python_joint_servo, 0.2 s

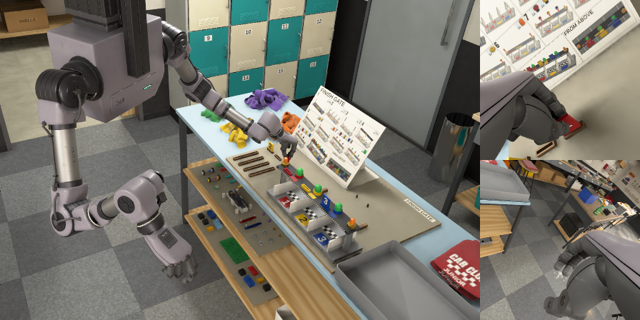R joints 9 18 125 16 -96 10, 481 -331 325, 0 0 -100, 100 0 0, 43, tips 15 18 124, 23 76 125, 5 76 125, -11 40 65, -27 38 59. L joints -14 38 75 2 -46 73, 337 639 62, 0 0 -100, -50 -87 0, 0, tips 15 -40 124, 21 -54 126, 5 -54 125, -11 -41 61, -27 -38 55. Torso joints 783. Base. Camera 979 -952 1203, -40 72 -57, 86 51 4
right.servo_j([0.165, 0.317, 2.174, 0.280, -1.671, 0.179])
right.gripper.move(0.043)
right.move_thumb(0.015, 0.018, 0.124)
right.move_index(0.023, 0.076, 0.125)
right.move_middle(0.005, 0.076, 0.125)
right.move_ring(-0.011, 0.040, 0.065)
right.move_little(-0.027, 0.038, 0.059)
left.servo_j([-0.245, 0.669, 1.302, 0.035, -0.796, 1.280])
left.gripper.move(0.000)
left.move_thumb(0.015, -0.040, 0.124)
left.move_index(0.021, -0.054, 0.126)
left.move_middle(0.005, -0.054, 0.125)
left.move_ring(-0.011, -0.041, 0.061)
left.move_little(-0.027, -0.038, 0.055)
torso.move(0.783)
base.move(0.000, 0.000, 0.000)

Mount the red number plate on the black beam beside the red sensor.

right.gripper.move(0.042)
right.move_ring(-0.012, 0.040, 0.065)
left.servo_j([-0.290, 0.719, 1.386, 0.075, -0.846, 1.305])
left.move_thumb(0.017, -0.058, 0.118)
left.move_index(0.020, -0.043, 0.122)
left.move_middle(0.005, -0.048, 0.121)
left.move_ring(-0.011, -0.041, 0.058)
